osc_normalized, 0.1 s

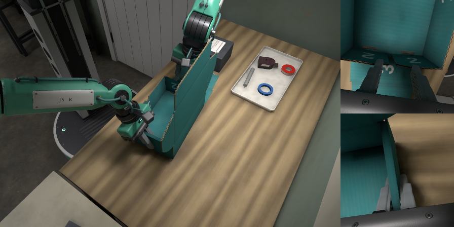R 593 -61 816, 43 16 -89, 33 -94 -1, 9. L 502 169 865, -7 -15 -99, -94 -31 12, 45. Base. Camera 923 -278 1502, -44 40 -81, 68 74 -1

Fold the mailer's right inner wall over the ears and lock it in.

[0.000, 0.000, 0.000, 0.000, 0.000, 0.000, 0.92, 0.000, 0.000, 0.000, 0.000, 0.000, 0.000, 0.17, 0.000, 0.000, 0.000]
